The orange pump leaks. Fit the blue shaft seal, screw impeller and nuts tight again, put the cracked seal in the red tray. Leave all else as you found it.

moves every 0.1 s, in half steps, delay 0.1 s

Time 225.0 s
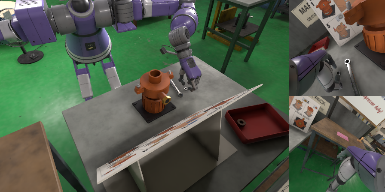C545 R357585342500600500536500407096t515488623i521606624m504606625r487607622e312585409 L544637397500600500448500585012t518472607i518433608m507457574r490460566e550581491

L500514500
L502510499
hold
hold
Lt500498500i500501500
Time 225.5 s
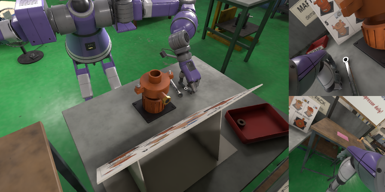C545 R357585342500600500536500407096t515488623i521606624m504606625r487607622e312585409 L544640397500600500448500585012t518472607i518434608m507457574r490460566e550581490

Lt500495500i500505501
hold
Li500505500
Lt500498500i501505500
Li501505500
Lt500498500i501505500
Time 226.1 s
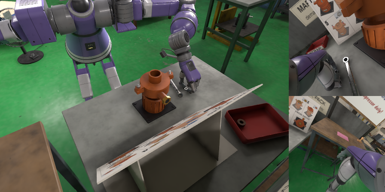C545 R357585342500600500536500407096t515488623i521606624m504606625r487607622e312585409 L544640397500600500448500585004t518467607i518440608m507457574r490460566e550581491

Lt500501499i500501499
Lt500498498i500502498m500500499r500500499
Lt501496497i501504497m500500497r500500497
Lt501495497
Lt501494498i501506498m500500497r500500497
